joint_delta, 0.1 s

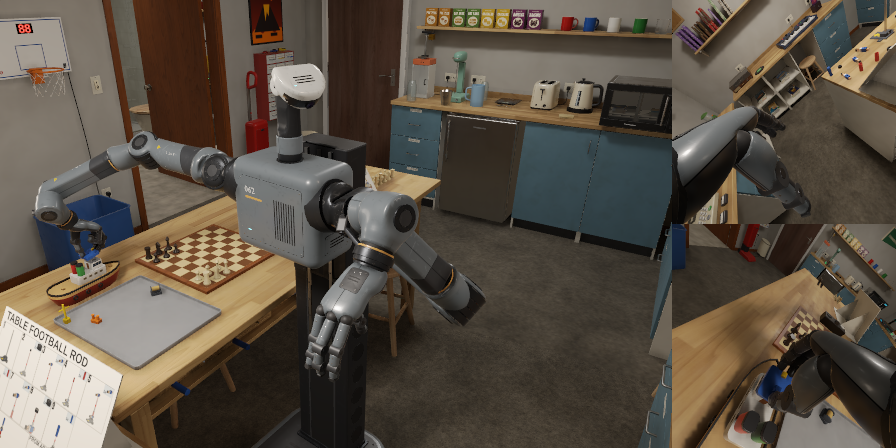R joints 28 98 -68 53 -84 90 -44, 262 -729 137, 0 -1 -100, -99 -12 0, 34, tips 17 20 124, 26 71 125, 6 70 124, -14 43 56. L joints -3 61 43 132 74 -103 20, 418 440 404, 0 0 -100, -100 0 0, 96, tips 17 13 122, 29 -106 123, 6 -107 125, -18 -107 121. Torso joints 715. Base. Camera 938 837 914, -72 -56 -42, -62 79 0

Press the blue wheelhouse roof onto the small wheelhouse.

R498502499515491490504485t504525493i499488497m500490497r500500500 B500500500
